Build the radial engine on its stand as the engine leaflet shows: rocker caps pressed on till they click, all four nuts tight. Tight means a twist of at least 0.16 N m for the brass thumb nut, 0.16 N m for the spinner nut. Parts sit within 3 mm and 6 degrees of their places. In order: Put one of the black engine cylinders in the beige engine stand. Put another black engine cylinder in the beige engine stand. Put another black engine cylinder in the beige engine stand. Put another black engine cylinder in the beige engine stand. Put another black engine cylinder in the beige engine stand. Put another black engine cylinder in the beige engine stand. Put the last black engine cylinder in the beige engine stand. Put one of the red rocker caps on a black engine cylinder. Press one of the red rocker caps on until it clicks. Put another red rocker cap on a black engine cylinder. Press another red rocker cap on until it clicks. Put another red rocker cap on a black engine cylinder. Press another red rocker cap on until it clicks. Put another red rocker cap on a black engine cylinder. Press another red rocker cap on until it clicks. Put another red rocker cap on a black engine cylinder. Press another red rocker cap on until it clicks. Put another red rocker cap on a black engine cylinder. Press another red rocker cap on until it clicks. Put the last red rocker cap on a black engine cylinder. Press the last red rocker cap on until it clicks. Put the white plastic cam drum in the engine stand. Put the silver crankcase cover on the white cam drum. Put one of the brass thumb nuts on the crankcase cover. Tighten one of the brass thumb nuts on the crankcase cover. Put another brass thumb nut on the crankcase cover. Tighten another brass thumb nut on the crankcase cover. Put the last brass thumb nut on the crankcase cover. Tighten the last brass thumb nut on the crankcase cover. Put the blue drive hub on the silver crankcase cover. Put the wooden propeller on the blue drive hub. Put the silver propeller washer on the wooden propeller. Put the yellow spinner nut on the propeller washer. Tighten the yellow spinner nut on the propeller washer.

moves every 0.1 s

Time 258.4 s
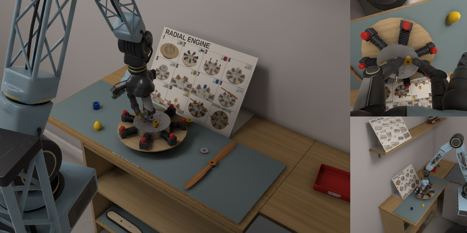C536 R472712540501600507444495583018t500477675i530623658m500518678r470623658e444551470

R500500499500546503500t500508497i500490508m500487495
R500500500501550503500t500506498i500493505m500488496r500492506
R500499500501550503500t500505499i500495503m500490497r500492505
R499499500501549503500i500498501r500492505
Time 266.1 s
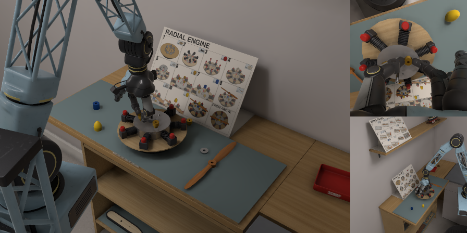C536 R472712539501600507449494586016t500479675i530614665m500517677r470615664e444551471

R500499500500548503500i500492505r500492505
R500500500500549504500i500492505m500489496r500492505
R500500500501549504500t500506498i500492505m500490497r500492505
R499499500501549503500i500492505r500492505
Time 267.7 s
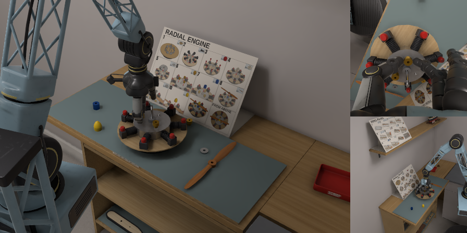C536 R472712540501600507499493600023t500475675i530600674m500521678r470601673e440551473

R500500500499452496500t500500501
R500500500500453497500t500505499i500516488m500491497r500515489
R500500500500468498500t500501500i500507494m500499500r500506494
R501500499500489499500t500501500m500499500r500503498
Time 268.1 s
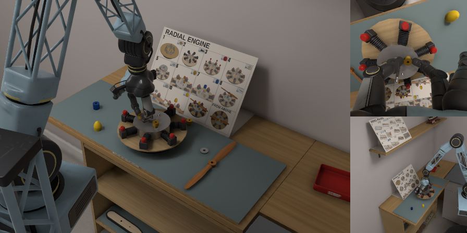C536 R472712540501600507440495580019t500476675i530622659m500518677r470622659e445551470

R500500500500515501500t500507498i500498502m500489496r500498502
R500500500500537503500t500513495i500493506m500480492r500494505
R500500500500548503500t500512496m500482493r500493506
R500500500501550503500t500510497i500492506m500485494r500492506
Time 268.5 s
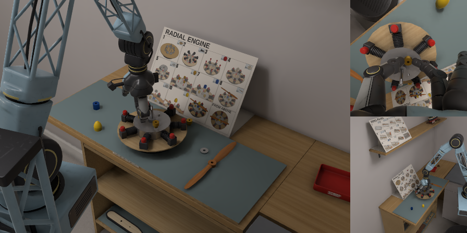C536 R472712540501600507479494597016t500478675i530618662m500517677r470619662e442551472

R500499499501549503500t500507498i500492506m500488496r500492506
R500499499501548503500i500492506m500490496r500492506
R499500500501548503500t500505499i500492505m500490497r500492505
R499500500501549503500t500504499i500492505m500492498r500492505
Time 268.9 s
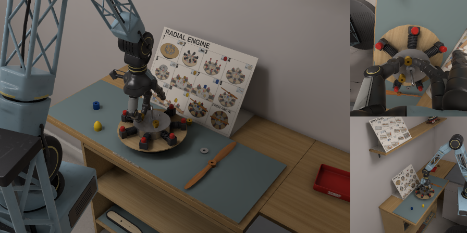C536 R473712540501600507549493587017t500478675i530609669m500518677r470609669e436551475

R500500500500548504500t500503499m500494498r500492505
R499500500500534503500t500502499i500495503m500495498r500493504
R499500500500515501500t500501500i500499500m500496499r500497501
Ri500502498m500497499r500502498
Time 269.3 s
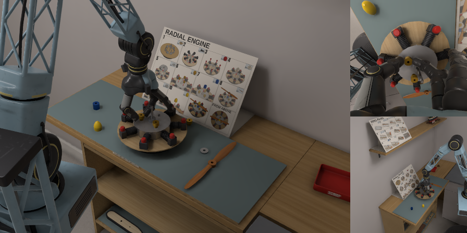C536 R473712539501600507585496553018t500477675i530603673m500519678r470601674e433551477

Ri500504497m500496499r500506496
Rr500505497
Rt500501500i500500501m500498500r500500501
R500500500500498500500t500499500i500497502m500501500r500496503
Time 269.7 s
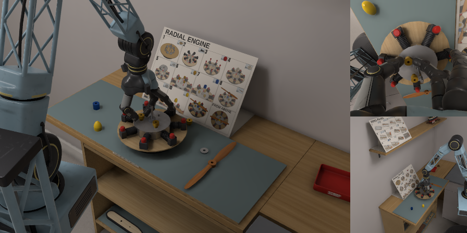C536 R472712539501600507584495554019t500477676i530606670m500519678r470606671e433551477

R500500500500484499500
R500500500500465498500
R500500500499454497500t500498500m500501500
R500500500499451496500t500497500m500502500r500499500
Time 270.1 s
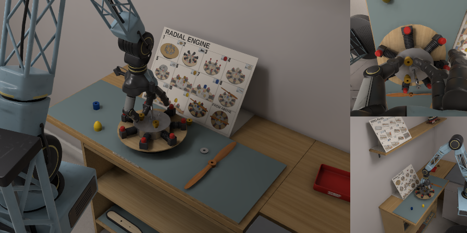C536 R472712539501600507554494584022t500476676i530603673m500521678r470602673e436551475

R500500500500451497500m500502500
R500500500500451497500i500503498m500502500r500503498
R501500500499452497500t500502500i500522484m500498500r500524483
R500500500499452497500t500501499i500521485m500498499r500523484
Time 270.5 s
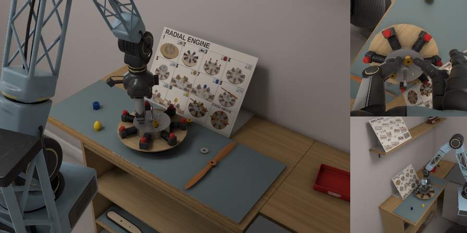C536 R472712539501600507485493599025t500474676i530609669m500522678r470607670e441551472

R500500500499452497500t500507498i500513491m500489496r500514490
R500500499500464498500t500503500i500506495m500499500r500506495
R500500500500484499500t500504499i500500499m500494498r500501499
R500500500500510500500t500509497i500496503m500485494r500494505
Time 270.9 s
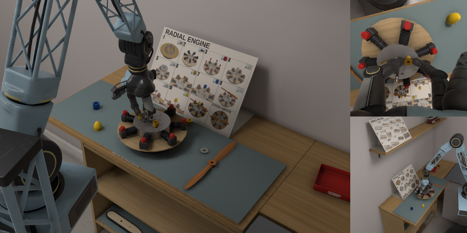C536 R472712539501600507439495579019t500477675i530622659m500519677r470623658e445551470

R500500500500533502500t500513495i500493505m500478491
R500500500501546503500t500510496i500494505m500483493r500492506
R500499500501550503500t500510497i500495503m500484494r500492506
R500499499501550503500t500509497i500497502m500486495r500492505
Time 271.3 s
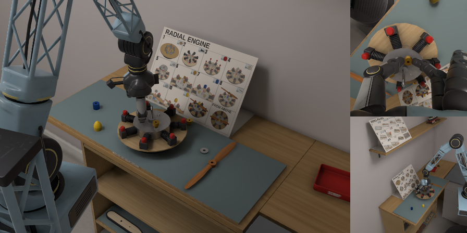C536 R472712540501600507493493600016t500478675i530611668m500517677r470614665e440551473

R500499500501549504500t500508497r500492505
R499499500501548504500t500507498i500494504m500487496r500492505
R499500500500548503500t500506498m500488496r500492505
R499500500500549503500i500496502m500489496r500492505
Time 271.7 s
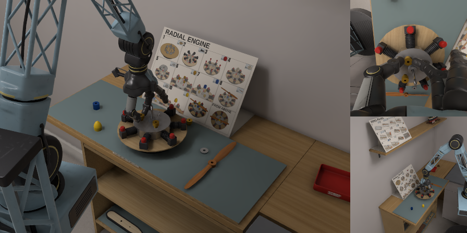C536 R473712539501600507561494579016t500478675i530606671m500518677r470605671e436551475

R499500500501538502500t500503499i500501500m500494498r500498501
R499499500500518501500t500501500i500504498m500499500r500505497
R499499500500492500500t500499500m500501500
R499500500500468498500
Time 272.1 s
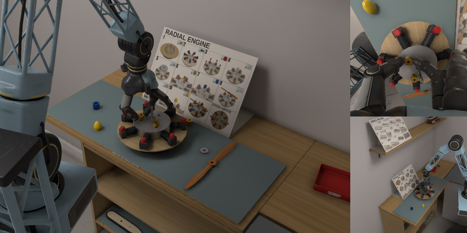C536 R472712540501600507581495559019t500477675i530609670m500519678r470605671e433551476

R500500500499455497500t500499500m500500499
R500500500499451496500t500498500i500501499m500500499
R500500500499451497500m500500499
R501500499500451497500t500498500i500503498
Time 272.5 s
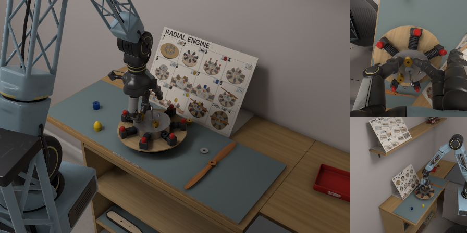C536 R472712540501600507525493597021t500475675i530606672m500520677r470607670e438551474

R501500500500451497500i500512491m500502501r500515489
R500500500499451497500t500503500i500519485m500500501r500518487
R500500500499451497500t500504499m500495499r500513490
R500500500500461497500t500511497i500508493m500483494r500499500
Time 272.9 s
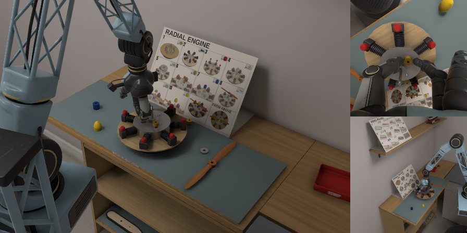C536 R472712539501600507454494589021t500476675i530617664m500520678r470623659e443551471

R500500500500481499500t500518493i500500499m500473488r500492506
R500500500500505500500t500513495i500494505m500480491r500492506
R500500500500529502500t500510497i500494504m500485494r500492506
R500499500501544503500t500508498i500496503m500487496r500492505
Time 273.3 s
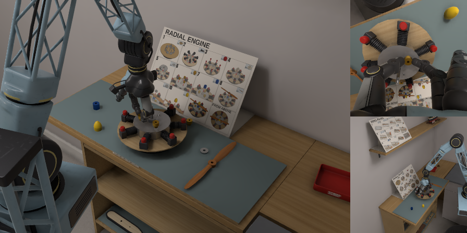C536 R472712540501600507455494589016t500478675i530611668m500517677r470614665e443551471

R500499500501549503500i500497502m500488496r500492505
R500500500501549503500t500507498i500495503m500489496r500492505
R500500500500549504500t500506498i500498501m500491496r500492505
R499500500500549504500t500505498i500498501m500493497r500492504
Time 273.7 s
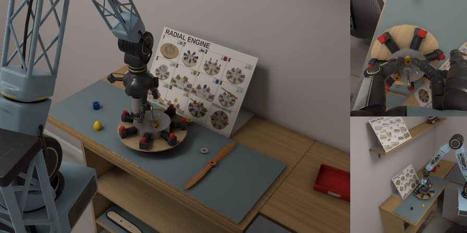C536 R473712539501600507525493597017t500478675i530606671m500518677r470604671e438551474

R499500500501549503500t500504499i500497502m500494498r500492504
R499500500501549503500t500503499
R500500500501541503500t500506498m500490497r500496502
R501500499500523501500i500499500
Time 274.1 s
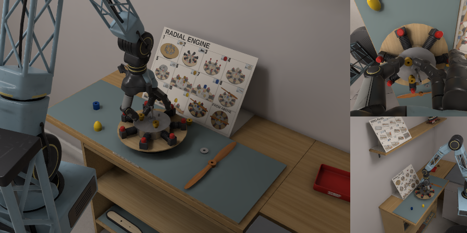C536 R472712540501600507581495559017t500478675i530604673m500519677r470597675e434551476

hold
R500500499t500505499m500492497r500499501
Rt500504499i500497501m500493497
Rt500502500i500498501m500496499
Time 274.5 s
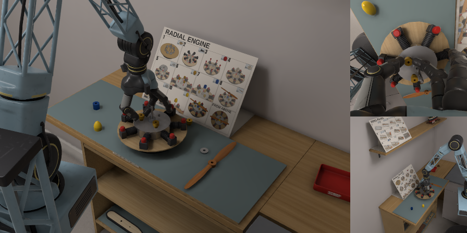C536 R472712540501600507584495554017t500478675i530601673m500519677r470595676e433551477

Rt500501500i500501500m500499500r500500499
R500500499500491500500t500499500i500502499m500501500
R500500499500473499500r500501499
R501500500499458497500t500499500r500501500
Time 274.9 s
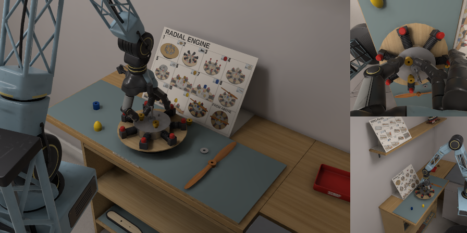C536 R472712539501600507568494573021t500477676i530603673m500521678r470595675e434551476

R500500500499452496500t500498500m500500499
R500500500499451497500t500498499m500501499
R500500500499451497500t500498499
R501500500500451497500t500500501i500517488m500501501r500524486
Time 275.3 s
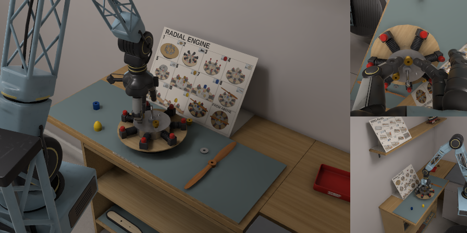C536 R472712539501600507501493600023t500475675i530603672m500521677r470597675e439551473

R500500500500452497500t500503501i500522484m500497501r500529481
R500500500499452497500m500497501
R500500500499464498500t500505500m500495500
R500500501500484499500t500500499m500495500
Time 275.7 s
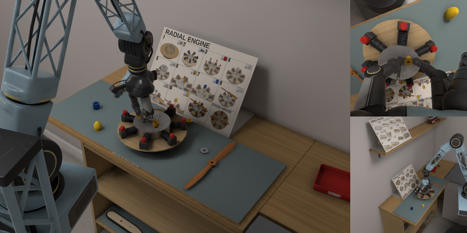C536 R472712539501600507445495584019t500477676i530624657m500519678r470620661e444551471

Rt500501499m500498499
R500500500500500500500t500511496i500496503m500485494r500502498
Rt500520492i500493506m500473487r500498501
Rt500525489i500493506m500466482r500495504
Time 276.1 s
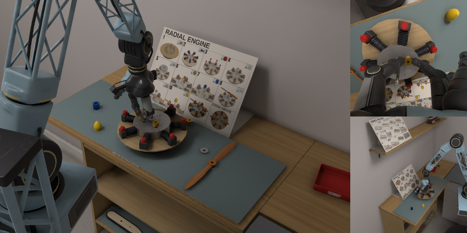C536 R472712539501600507445495583015t500479675i530620661m500517678r470617664e444551471

Rt500523490i500492506r500494505
R500499500500513501500t500523490i500492506r500495503
R500499500500532502500i500492506r500496502
R500499500501544503500i500492505r500497502
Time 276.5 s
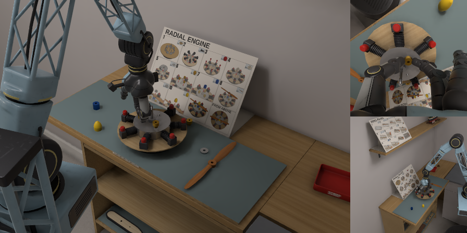C536 R472712539501600507472494596015t500479675i530611668m500517677r470609669e443551472

R500499500501548503500i500492505r500492505
R500499500501549503500i500492505
R499499500500549503500i500492505r500495503
R499499500500549503500i500493504r500497501
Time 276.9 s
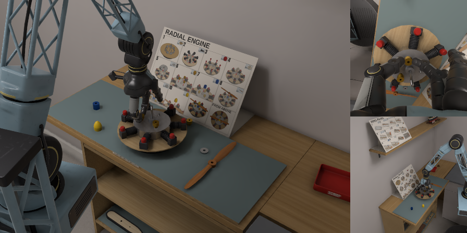C536 R472712540501600507541494591016t500479675i530601674m500518678r470603673e438551474

R500499500501549503500
R502499499501543503500r500498501
R503499497500525502500t500521491r500496502
R502500498500509500500
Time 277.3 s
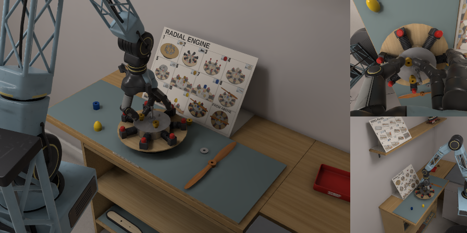C536 R472712540501600507579495561014t500480675i530598675m500518678r470599675e434551476

hold
hold
Rt500514494m500476489r500499500
R501500498500499500500t500503499m500494498r500501500
R501500498500498500500t500499500m500501500r500501500
